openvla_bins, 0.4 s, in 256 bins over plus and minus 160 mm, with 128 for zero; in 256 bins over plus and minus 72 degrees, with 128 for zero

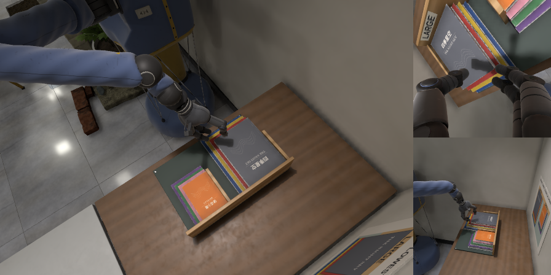R 28 -15 948, 53 44 72, -82 7 56, 53, tips 0 -40 177, 15 37 178, -15 33 178. Base. Camera 992, -10 -43 -90

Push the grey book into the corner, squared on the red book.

114 111 110 130 121 131 219 128 102 127 128 152 128 128 156 127 128 128 128
